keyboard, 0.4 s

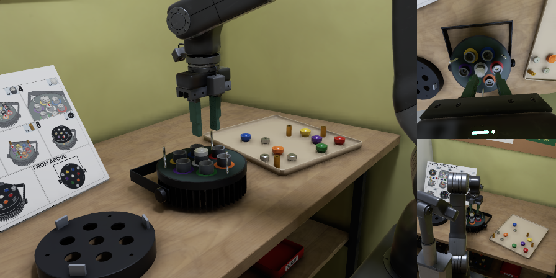R -15 268 813, 0 100 0, 73 0 68, 40. Base. Camera 414, -1 34 94, 100 4 0

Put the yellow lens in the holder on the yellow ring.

> d60 r5 w62 q1
